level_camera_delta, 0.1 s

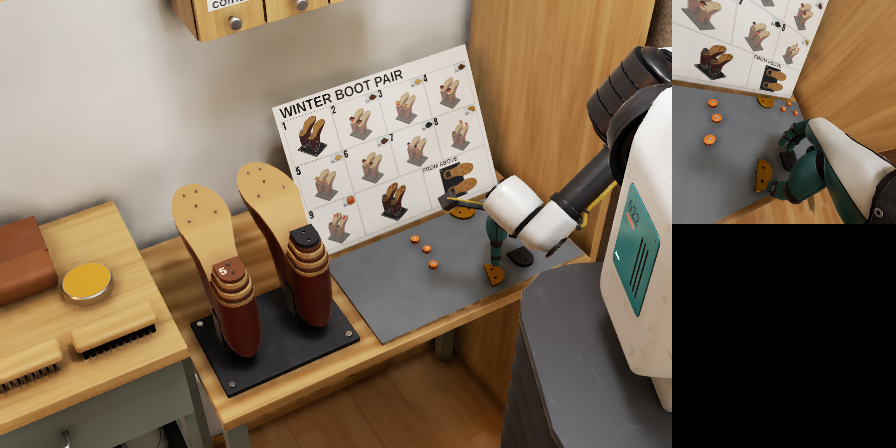R 242 1097 1111, -1 100 0, 22 0 97, 53, tips 14 13 125, 24 81 126, 6 81 125, -10 40 66, -21 39 59. Base. Camera 1912, -3 68 73, 100 4 0

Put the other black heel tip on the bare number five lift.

R545520523500500500499t500500500i500500500m500500500r500500500l500500500 B500500500
